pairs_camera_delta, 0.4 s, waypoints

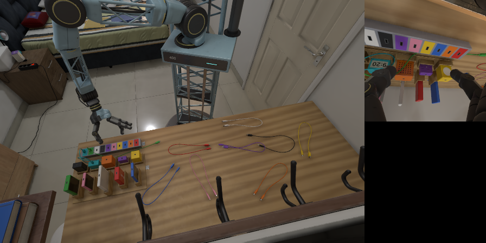R -429 87 1058, 33 87 35, 90 -41 16, 110, tips 0 -71 176, 30 125 157, 0 62 178, -30 122 160. Camera 1016, -4 -58 -81

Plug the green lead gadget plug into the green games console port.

position x=+70 y=+0 z=+5 rotation rx=+4.8 ry=-18.1 rz=-18.7 grip=-29 thumb thumb_x=+0 thumb_y=+13 thumb_z=-1 index index_x=+0 index_y=-1 index_z=+0 middle middle_x=+0 middle_y=-19 middle_z=-5 ring ring_x=+0 ring_y=+4 ring_z=-3
